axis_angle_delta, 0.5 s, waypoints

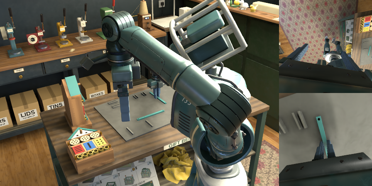R 134 -720 21, 1 1 -100, -89 -45 -1, 11. L 327 228 535, 0 0 -100, 0 -100 0, 110. Base. Camera 319 911 935, -4 -88 -48, -100 8 -5

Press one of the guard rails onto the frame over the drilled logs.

right position: 0.2 0.3 3.8; rotation: -0.01 0.03 1.00 0.6; gripper: 0.0
